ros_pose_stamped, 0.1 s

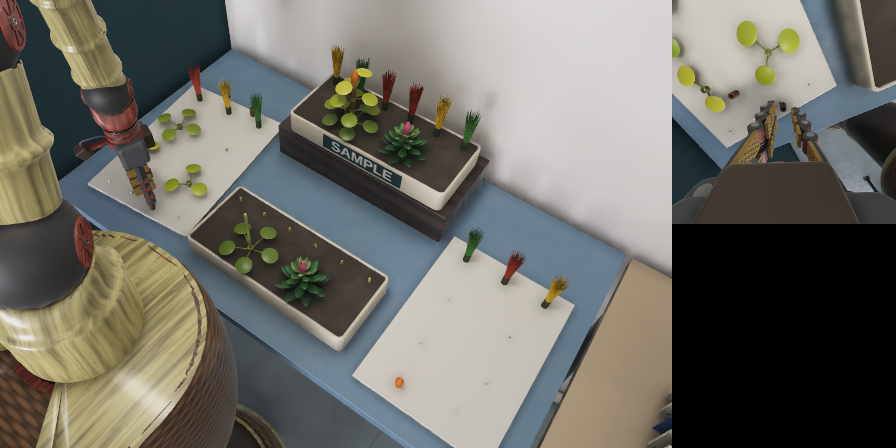R 353 313 71, 1 -1 -100, -39 -92 1, 24. Base. Camera -54 -436 1053, 48 32 -82, 58 -81 3
pose: {position: {x: 0.3532, y: 0.3132, z: 0.0711}, orientation: {x: 0.980, y: -0.201, z: 0.004, w: 0.004}}
gripper: {position: 0.0237}
base: {forward: 0.0000, left: 0.0000, turn_left: 0.000}

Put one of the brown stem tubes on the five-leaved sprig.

pose: {position: {x: 0.3532, y: 0.3139, z: 0.0664}, orientation: {x: 0.981, y: -0.195, z: 0.002, w: -0.001}}
base: {forward: 0.0000, left: 0.0001, turn_left: 0.000}
